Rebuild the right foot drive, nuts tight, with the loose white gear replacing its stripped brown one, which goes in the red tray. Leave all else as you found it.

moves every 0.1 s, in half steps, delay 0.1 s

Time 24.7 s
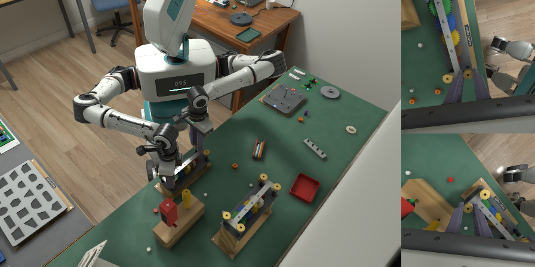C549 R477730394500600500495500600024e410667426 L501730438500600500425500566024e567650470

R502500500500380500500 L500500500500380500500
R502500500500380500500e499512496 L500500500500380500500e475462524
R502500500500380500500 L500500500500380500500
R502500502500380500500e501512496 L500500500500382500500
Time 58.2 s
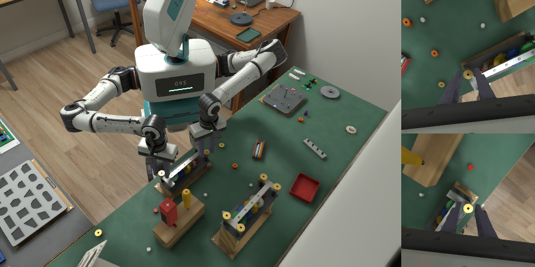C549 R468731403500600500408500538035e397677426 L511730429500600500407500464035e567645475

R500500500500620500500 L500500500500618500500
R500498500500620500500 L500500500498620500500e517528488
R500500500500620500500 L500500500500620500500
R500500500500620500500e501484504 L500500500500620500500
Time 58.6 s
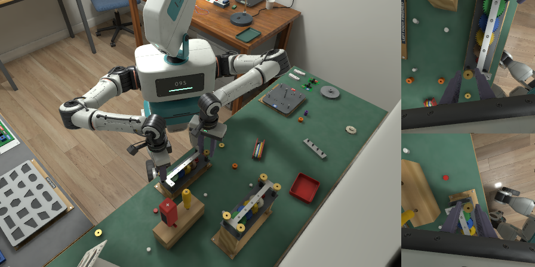C549 R468730403500600500473500596035e397674426 L511731429500600500414500551035e572652472

R500500500500620500500 L500500500500618500500
R500500500500620500500 L500500500500618500500
R500500502500618500500e501484506 L500500500500620500500e507524491
R500500500500618500500 L500500500500620500500
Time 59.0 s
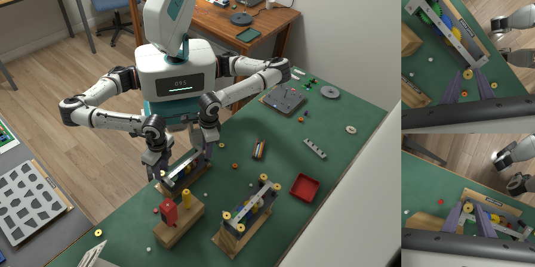C549 R468731403500600499558501581035e397672427 L511730429500600500485500599035e574659469

R500498500500620500500e499482506 L500500500500620500500
R500500500500620498500 L500502500500620500500
R500500500500620498500e499482506 L500500500500620500500
R500500500500620500500 L500500500500618498500
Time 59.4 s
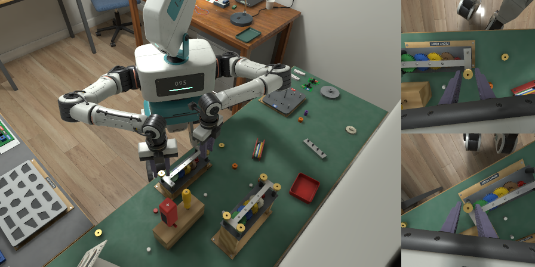C549 R468731403500600499600500505035e397668428 L511731429500600500569500573035e576664467

R500500500502620500500e503480508 L500500500500618498500e501518492
R500500500500620500500 L500502500500620500500
R500500500500618498500 L500500500500620500500
R500500500500618498500e501480510 L500500500500620500500
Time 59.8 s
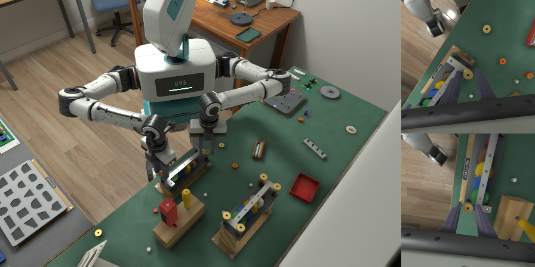C549 R468730403500600500566500425035e398664430 L511731429500600500600500492035e577669465

R500500500500612500500 L498500500500612500500e499512496
R500498500500570500500 L500500500500570500500
R500500500500526500500
R498502500500504500500
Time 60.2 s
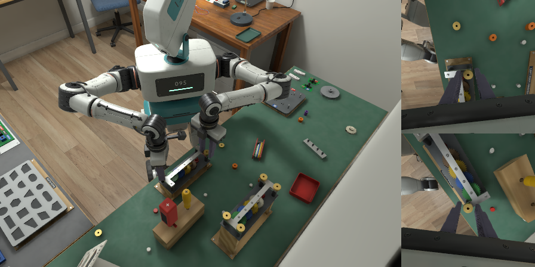C549 R468730403500600500508500400035e398660432 L511731429500600500575501434035e577672464

R500500500
R500500500500498500465 L500500500500500498465
R500500500500496500500 L500500500500498498500
R500500500500494500500 L500500500500496500500
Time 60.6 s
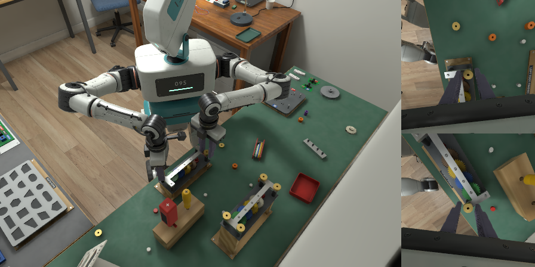C549 R468730403500600500508500400035e398660432 L511731429500600500575500434035e576672464

R500500500500494500500 L500500500500494500500
R500500500500490500500 L500500500500488500500
R500500500500474500500 L500500500500474500500
R500500500500452500500 L500500500498454500500
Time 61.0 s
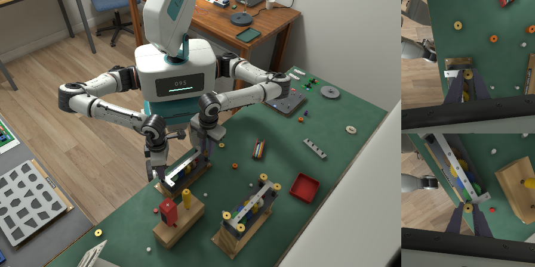C549 R468730403500600500516500401024e398660431 L511731429500600500580500440023e576672464

R500500500500422500500 L500500500500422500500
R500500500500396500500e497516494 L500500500500394500500
R500500500500384500500 L500500500500382500500
R500500500500380500500 L500500500500380500500e499474510
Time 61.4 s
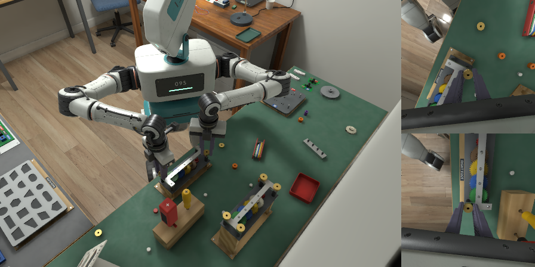C549 R468730403500600500571500430024e398663430 L511731429500600500600500499023e576670465

R500500500500380500500 L500500500500382500500
R500500500500380500500e499514494 L500500500500382500500
R500500500500380500500 L500500500500380500500
R500500500500380500500 L500500500500380500500
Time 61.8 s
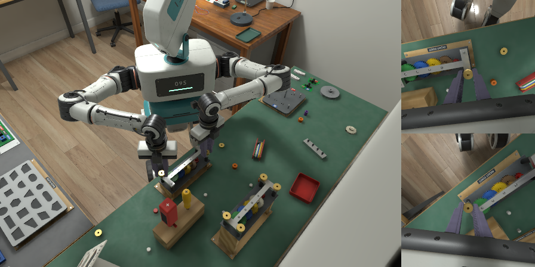C549 R468730403500600500599500512024e397667429 L511731429500600500563500577023e576665466

R500500500500380500500e501514496 L500500500500380500500e496472513
R500500500500380500500 L500500500500380500500
R500500500500380500500 L500500500500380500500
R500500500500380500500e501512496 L500500500500380500500e492470513
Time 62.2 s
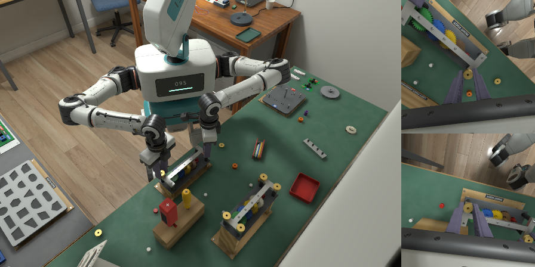C549 R468730403500600500552500585024e397671428 L511730429500600500479500598023e574660469

R502500500500380500500 L500500500500380500500
R502500500500380500500 L500500500500380500500
R500500500500380500500e501510496 L500500500500382500500e486468514
R500500500500380500500 L500500500500382500500
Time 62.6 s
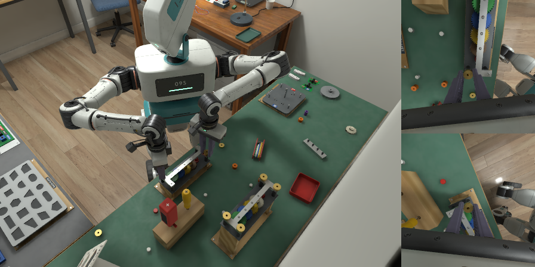C549 R468730403500600500466500594024e397674426 L511730429500600500410500544023e572654471

R500500500500382500500 L500500500500380500500
R500500500500382500500e500508498 L500500500500380500500
R502500500500380500500 L500500500500380500500
R500500500500380500500 L500500500500380500500e470462520
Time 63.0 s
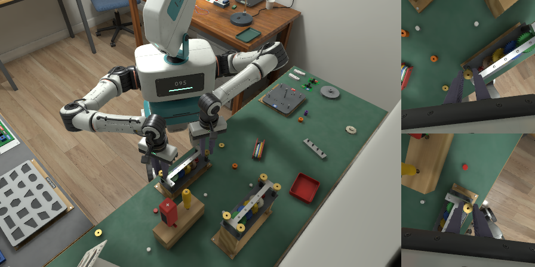C549 R468730403500600500405500533024e397676426 L511730429500600500409500458023e568647474

R500500500500380500500 L500500500500380500500
R500500500500380500500e500510498 L500500500500382500500
R500500500500380500500 L500500500500382500500
R500500500500388500500 L500500500500388500500
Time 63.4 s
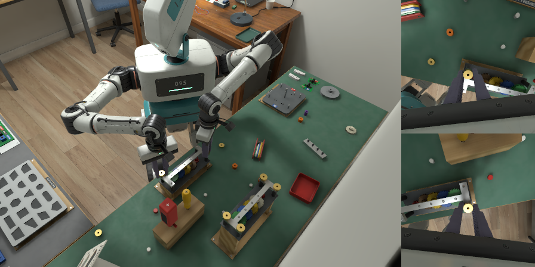C549 R468730403500600500416500446024e398679425 L511730429500600500476500403023e562639478

R500500500500430500500 L500500500500430500500
R500500500500474500500 L500500500500476500500
L500500500500496500500
hold
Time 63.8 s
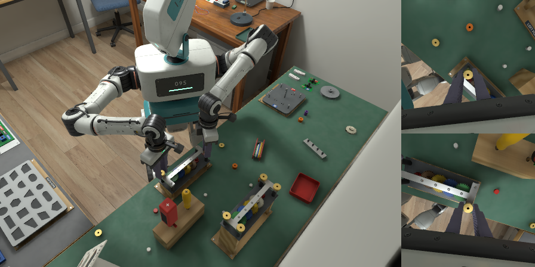C549 R468730403500600500446500416024e398681425 L511730429500600500519500402023e557635481

R500500500500502500511 L500500500500500500512
L500500500500502500500
R500500500500504500500 L500500500500506500500
R500500500500508500500 L500500500500508500500
R500500500500512500500e498492502 L500500500500510500500
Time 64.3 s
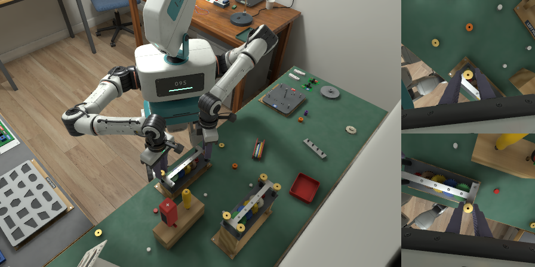C549 R468730403500600500444500417024e398681425 L511730429500600500517500401035e558635481

R500500500500526500500 L500500500500526500500
R502500500500546500500 L500500500500548498500
R500500500500578500500 L500500500500578498500
R500500500500606500500e498490502 L500500500500604500500
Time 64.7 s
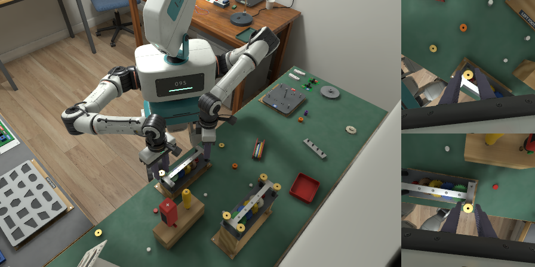C549 R468730403500600500428500430035e398680425 L511730429500600500496500400035e559637480

R500500500500616500500 L500500500500616500500
R500500500500618500500e499486504 L500500500500620500500e528530482
R500500500500620500500 L500500500500620500500
R500500500500620500500 L500500500500618500500
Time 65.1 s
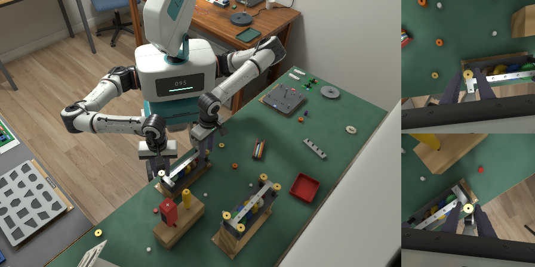C549 R468730403500600500400500506035e398678425 L511730429500600500424500436035e566643476

R500500500500620500500e499486504 L500502500500618500500
R500500500500620500500 L500500500500620500500
R500500500500620500500 L500500500500620500500e515528488
R500500500500620500500 L502500500500620500500
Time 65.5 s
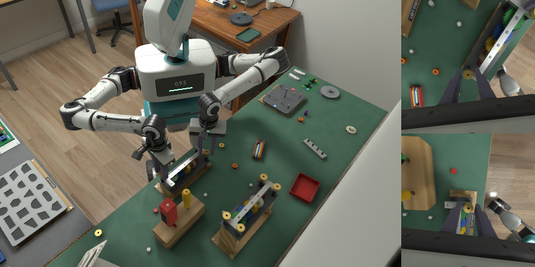C549 R468730403500600500442500582035e397675426 L511730429500600500402500519035e571651472

R500500500500620500500e499486504 L500500500500620500500
R500500500500620500500 L500500500500618500500
R500500500500620500500e499482506 L500500500500618500500
R500500502500618500500 L500500500500620500500
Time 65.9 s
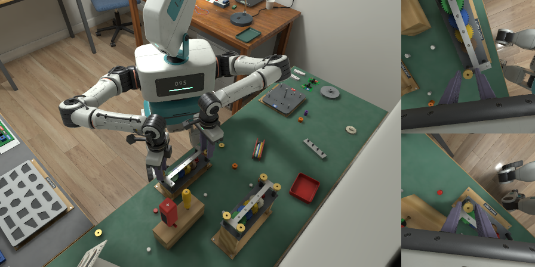C549 R468730403500600500528500596035e397672427 L511730429500600500454500589035e574657469

R500498500500618500500 L500500500500620500500e505524489
R500500500500620500500 L500500500500620500500
R500500500500620500500e501482506 L500500500500620500500
R500500500500620498500 L500502500500618500500
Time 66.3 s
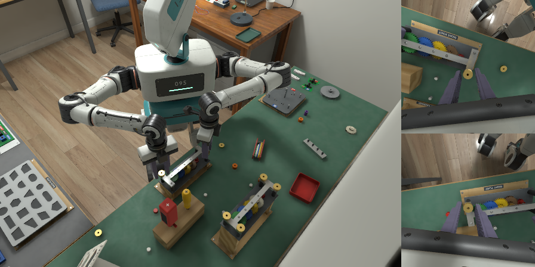C549 R468730403500600500592500538035e397669428 L511730429500600500541500591035e576663467

R500500500500620498500e499480508 L500502500500618498500e501520492
R500500500500620500500 L500500500500620498500
R500498500500620500500 L500500500500620500500
R500500500500610500500e501482508 L500500500500612500500e501518494
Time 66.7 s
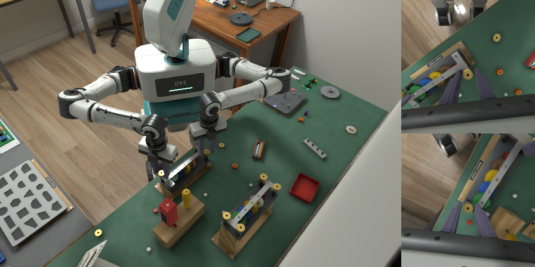C549 R468730403500600500587500451035e398665430 L511730429500600500597500525035e576668465

R500500500500570500500 L500500500500570500500
hold
L500500500500504500500
hold
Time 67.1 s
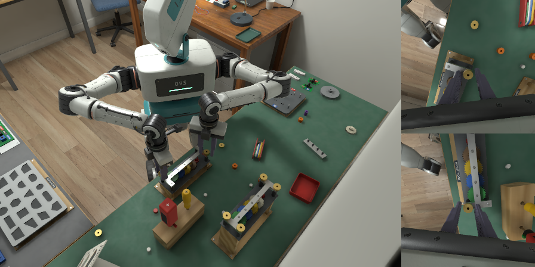C549 R468730403500600500550500414035e398662431 L511730429500600500596500473035e577671465

hold
R500502500500498500466 L500500500500496500465
R500502500500496500500 L500500500500494500500
R500500500500494500500 L500500500500492500500
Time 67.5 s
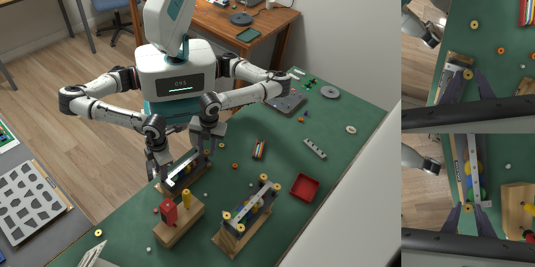C549 R468730403500600500551500414035e398662431 L511730429500600500596500473035e577671465

R500498500500488500500 L500500500500488500500
R500500500500474500500 L500500500500474500500
R500500500500454500500 L500500500500454500500
R500500500500422500500 L500500500500422500500
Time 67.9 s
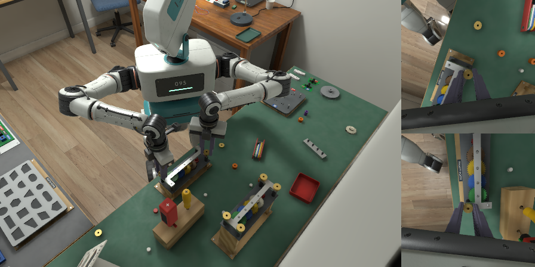C549 R468730403500600500560500420024e398663430 L511730429500600500599500484023e577671465

R500500500500394500500e495514495 L500500500500396500500e497476506
R500500500500382500500 L500500500500384500500
R500500498500380500500 L500500500500380500500
R500500498500380500500e499516496 L500500500500380500500e495474509
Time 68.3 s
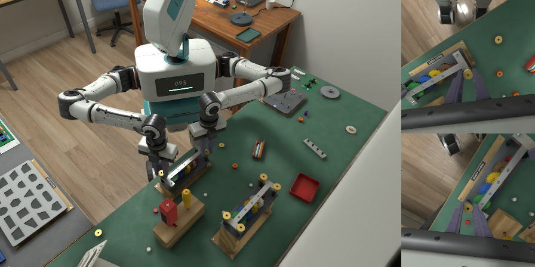C549 R468730403500600499598500479024e397666429 L511730429500600500585500552023e576666466

R500500498500382500500 L500500500500380500500
R502500498500382500500 L500500500500380500500
R502500500500380500500e501512496 L500500500500380500500e493472511
R502500500500380500500 L500500500500380502500
